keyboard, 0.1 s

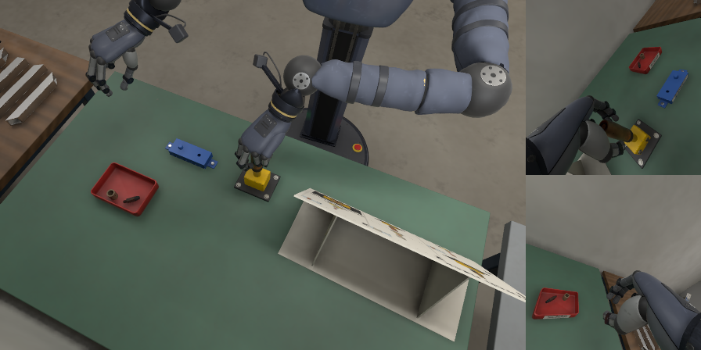R -314 578 508, -28 94 -20, -77 -34 -54, 20, tips 16 29 124, 24 64 125, 7 64 126, -10 41 66, -22 39 60. L -13 687 400, 0 100 0, 75 0 66, 37, tips 15 -21 124, 24 -72 125, 6 -73 125, -10 -40 65, -22 -39 59. Camera 830, 0 89 45, 100 0 0

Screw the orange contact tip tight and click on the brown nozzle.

L> d1 r9 x1
